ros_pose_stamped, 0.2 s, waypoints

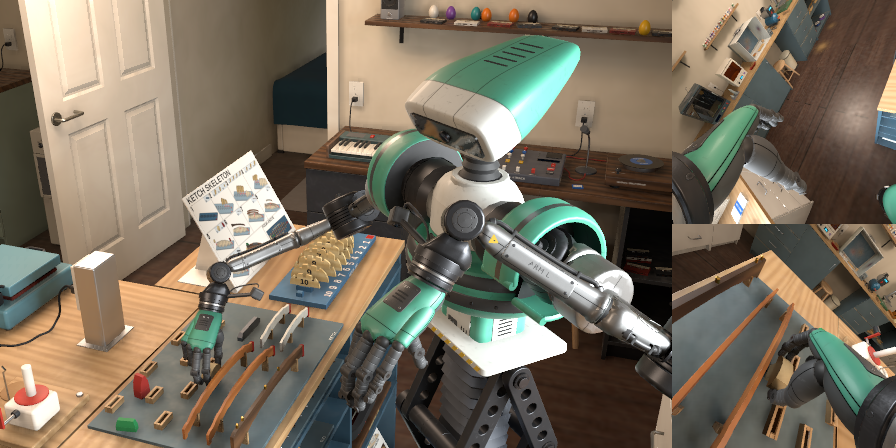R 417 -382 47, 0 0 -100, 67 74 0, 54, tips 15 9 125, 24 77 126, 6 79 126, -10 40 66, -21 39 60. L 370 335 486, -1 0 -100, -99 -16 1, 96, tips 15 12 123, 21 -106 124, 4 -106 125, -12 -107 122, -28 -104 102. Base. Camera 772 1052 1074, -38 -82 -42, -91 42 -1
right_pose: {position: {x: 0.4173, y: -0.3824, z: 0.0473}, orientation: {x: 0.360, y: 0.933, z: 0.001, w: 0.002}}
right_gripper: {position: 0.0538}
right_thumb: {thumb_x: 0.0148, thumb_y: 0.0092, thumb_z: 0.1246}
right_index: {index_x: 0.0239, index_y: 0.0772, index_z: 0.1259}
right_middle: {middle_x: 0.0062, middle_y: 0.0789, middle_z: 0.1255}
right_ring: {ring_x: -0.0098, ring_y: 0.0398, ring_z: 0.0659}
right_little: {little_x: -0.0214, little_y: 0.0392, little_z: 0.0596}
left_pose: {position: {x: 0.3701, y: 0.3351, z: 0.4858}, orientation: {x: 0.763, y: -0.647, z: -0.003, w: 0.001}}
left_gripper: {position: 0.0960}
left_thumb: {thumb_x: 0.0151, thumb_y: 0.0120, thumb_z: 0.1231}
left_index: {index_x: 0.0211, index_y: -0.1057, index_z: 0.1242}
left_middle: {middle_x: 0.0040, middle_y: -0.1062, middle_z: 0.1253}
left_ring: {ring_x: -0.0125, ring_y: -0.1069, ring_z: 0.1215}
left_little: {little_x: -0.0281, little_y: -0.1044, little_z: 0.1022}
base: {forward: 0.0000, left: 0.0000, turn_left: 0.000}

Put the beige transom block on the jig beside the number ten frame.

right_pose: {position: {x: 0.4149, y: -0.3837, z: 0.0722}, orientation: {x: 0.362, y: 0.932, z: 0.000, w: 0.002}}
right_gripper: {position: 0.0359}
right_thumb: {thumb_x: 0.0158, thumb_y: 0.0215, thumb_z: 0.1235}
right_index: {index_x: 0.0229, index_y: 0.0727, index_z: 0.1248}
right_middle: {middle_x: 0.0062, middle_y: 0.0732, middle_z: 0.1244}
right_ring: {ring_x: -0.0098, ring_y: 0.0403, ring_z: 0.0633}
right_little: {little_x: -0.0209, little_y: 0.0392, little_z: 0.0571}
left_pose: {position: {x: 0.3699, y: 0.3351, z: 0.4859}, orientation: {x: 0.762, y: -0.647, z: -0.003, w: 0.001}}
base: {forward: -0.0001, left: 0.0000, turn_left: 0.000}
